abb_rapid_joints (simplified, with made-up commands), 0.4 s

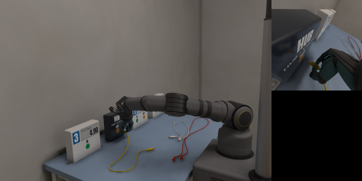R joints -51 73 -73 73 42 59 92, 613 34 38, 32 15 -94, -5 -98 -17, 2, tips 16 27 90, 15 47 92, 5 38 52. Torso joints 537. Base. Camera -94 936 489, 56 -81 -18, -83 -56 -5
MoveAbsJ [-50.8,73.0,-72.7,73.4,42.2,59.2,91.8], v10, fine, tool0;
g_MoveTo 2.4;
Set_thumb [15.8,27.3,90.2];
Set_index [15.4,46.9,92.1];
Set_middle [5.5,37.8,52.3];
Set_torso [536.8];
Set_base [0.0,0.0,0.0];

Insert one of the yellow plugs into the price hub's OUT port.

MoveAbsJ [-48.7,73.0,-71.8,70.7,42.1,59.0,89.6], v30, fine, tool0;
g_MoveTo 0.0;
Set_thumb [15.7,31.8,88.7];
Set_index [16.4,43.0,90.0];
Set_middle [5.5,37.3,52.9];
Set_base [-0.1,-0.1,0.0];
